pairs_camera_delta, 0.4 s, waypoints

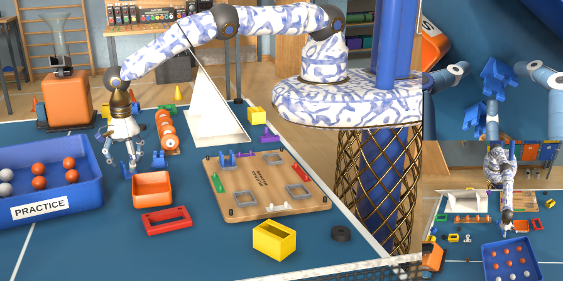R -242 67 1265, 5 92 38, -46 -32 83, 62, tips 0 -39 147, 33 19 147, -34 19 147. Base. Camera 566, -5 -93 -37

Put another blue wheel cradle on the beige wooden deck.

position x=+1 y=+11 z=+4 rotation rx=-0.1 ry=+0.0 rz=+0.0 grip=-1 thumb thumb_x=+0 thumb_y=+0 thumb_z=+0 index index_x=+0 index_y=+0 index_z=+0 middle middle_x=+0 middle_y=+0 middle_z=+0 | base forward=+0 left=+0 turn_left=+0.0
